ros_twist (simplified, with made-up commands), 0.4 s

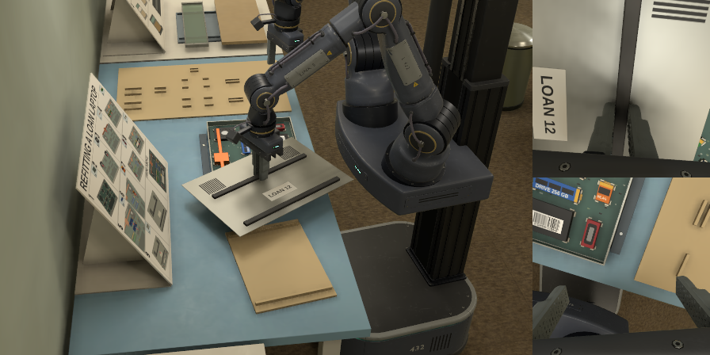R 320 -180 945, 6 2 -100, 25 -97 0, 110. L 473 139 850, 0 1 -100, 38 -93 0, 13. Base. Camera 866 1501 1907, -23 -76 -60, -96 28 1

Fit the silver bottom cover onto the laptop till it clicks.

right_twist: {linear: {x: 0.000, y: -0.001, z: 0.000}, angular: {x: 0.00, y: 0.00, z: 0.00}}
right_gripper: {position: 0.110}
left_twist: {linear: {x: 0.003, y: -0.119, z: 0.001}, angular: {x: 0.00, y: -0.02, z: 1.15}}
left_gripper: {position: 0.000}
cmd_vel: {linear: {x: 0.000, y: 0.000}, angular: {z: 0.000}}
